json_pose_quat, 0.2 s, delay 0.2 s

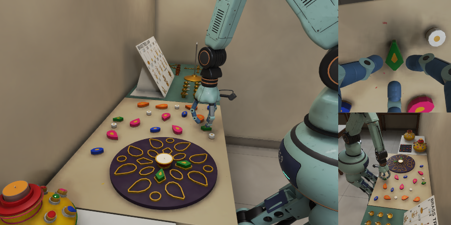R 293 -199 801, 0 0 -100, 62 78 0, 33, tips 0 -25 147, 21 12 146, -21 12 146. Base. Camera 350 611 1209, 10 -90 -43, -99 -12 3
{"arm": {"position": [0.293, -0.199, 0.801], "rotation": [0.001, 0.328, 0.945, 0.002], "gripper": 0.033, "thumb": [0.000, -0.025, 0.147], "index": [0.021, 0.012, 0.146], "middle": [-0.021, 0.012, 0.146]}, "base": [0.000, 0.000, 0.000]}

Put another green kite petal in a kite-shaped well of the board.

{"arm": {"position": [0.293, -0.199, 0.795], "rotation": [0.001, 0.324, 0.946, 0.001], "thumb": [0.000, -0.024, 0.146]}}
